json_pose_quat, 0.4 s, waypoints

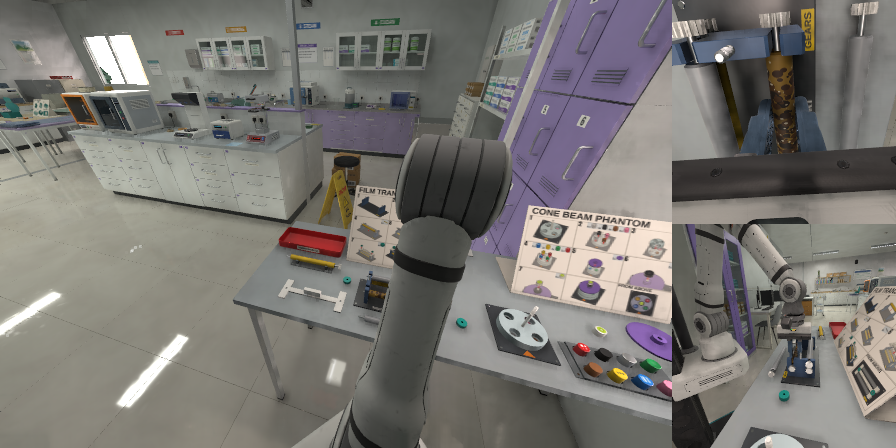R 281 -328 47, 0 0 -100, -68 73 0, 19. Base. Camera 0 105 638, 72 -42 -55, -51 -86 0
{"arm": {"position": [0.281, -0.328, 0.047], "rotation": [0.000, -0.368, 0.930, -0.001], "gripper": 0.019}, "base": [0.000, 0.000, 0.000]}

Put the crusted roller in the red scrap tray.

{"arm": {"position": [0.281, -0.328, 0.097], "rotation": [0.002, -0.369, 0.929, -0.001], "gripper": 0.010}}
